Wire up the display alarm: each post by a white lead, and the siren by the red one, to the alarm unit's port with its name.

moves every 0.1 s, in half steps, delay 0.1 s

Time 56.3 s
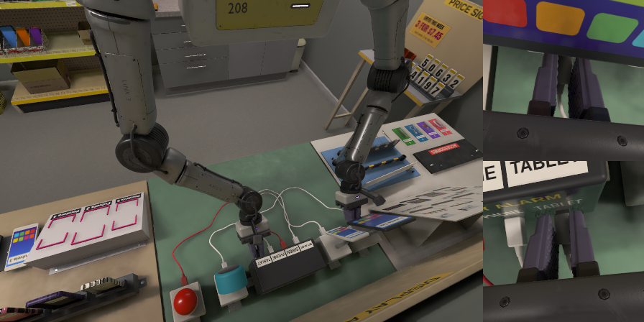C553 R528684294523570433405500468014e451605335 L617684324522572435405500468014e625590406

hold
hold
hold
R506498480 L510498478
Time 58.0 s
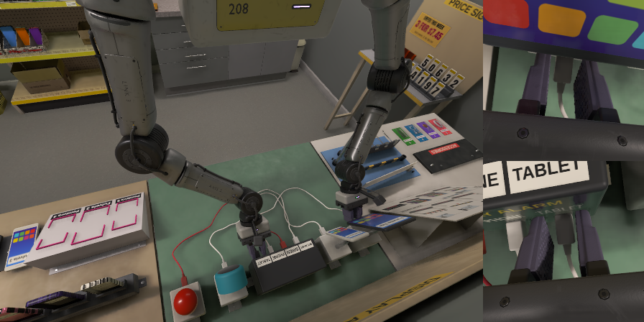C553 R528683294524570433406500467025e450606336 L617683324523572434406500467025e625590407

R491468524 L492470521
R485450535500500500515e456494505 L486450533500500500515
R476434538 L476432538
R467422533 L467420533
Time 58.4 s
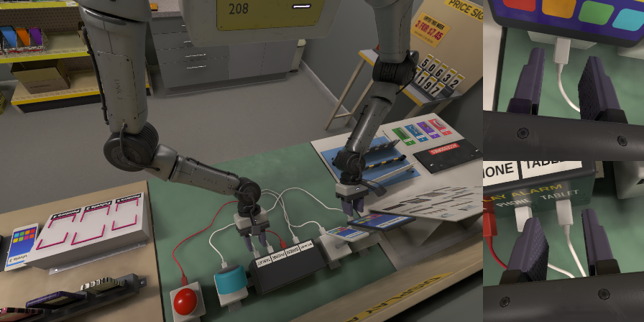C553 R525675299524570433406500467039e444605337 L615675330523572434406500467039e629586412

R458416524 L459418526
R456418518 L456420518
R459430512 L459430512
R469446510 L469446510
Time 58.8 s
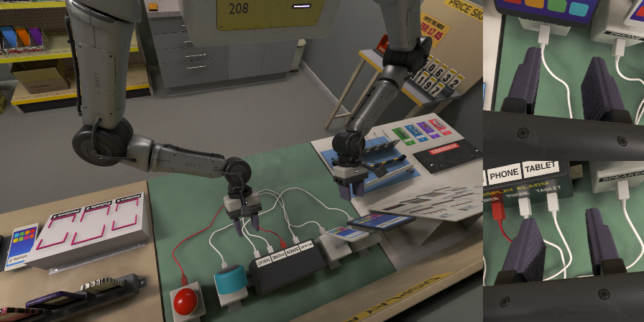C553 R517657304524570433406500467040e429601337 L606657335523572434406500467040e636578418

R485470505 L483468506
R494488501 L494486501
R497496499
hold
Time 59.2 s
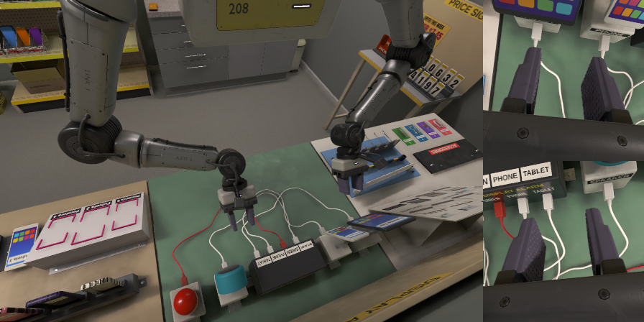C553 R513651305524570433406500467040e423599337 L603651336523572434406500467040e637576420

hold
hold
hold
hold
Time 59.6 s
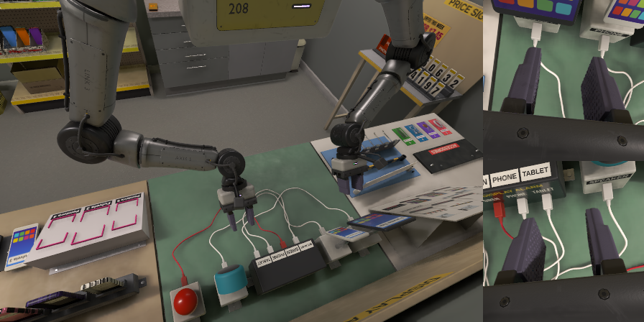C553 R513651305523570433406500467040e423599337 L602651336523572434406500467040e637576420

hold
hold
hold
hold
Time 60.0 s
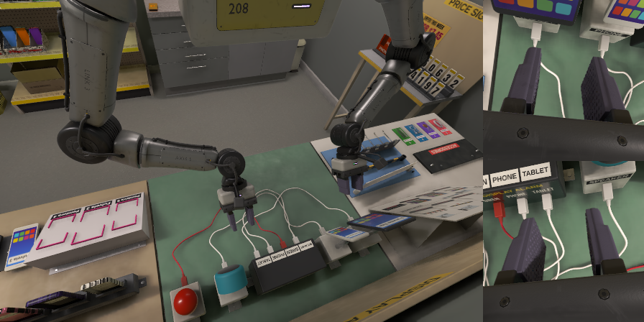C553 R513651305523570433406500467040e423599337 L602651336523572434406500467040e637576420

done
